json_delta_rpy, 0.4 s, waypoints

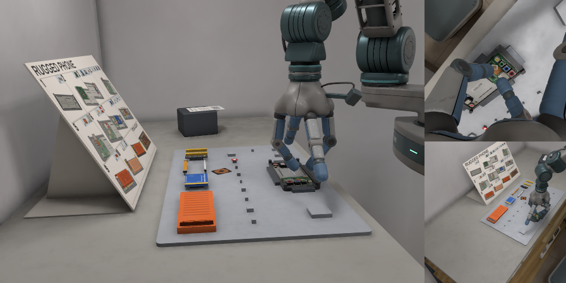R 417 174 50, 1 1 -100, 99 11 1, 12, tips 0 -16 157, 124 0 138, 0 15 157, -124 0 138. Camera 524 933 286, 9 -97 -24, -100 -8 -4

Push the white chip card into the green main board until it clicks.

{"arm": {"position": {"x": 14.2, "y": 2.0, "z": -4.6}, "rotation": {"roll": 1.6, "pitch": -14.6, "yaw": -0.3}, "thumb": {"thumb_x": 0.0, "thumb_y": -0.1, "thumb_z": 0.0}, "index": {"index_x": 0.0, "index_y": 0.0, "index_z": -0.5}, "middle": {"middle_x": 0.0, "middle_y": 0.3, "middle_z": 0.1}, "ring": {"ring_x": 0.0, "ring_y": 0.0, "ring_z": 0.5}}}
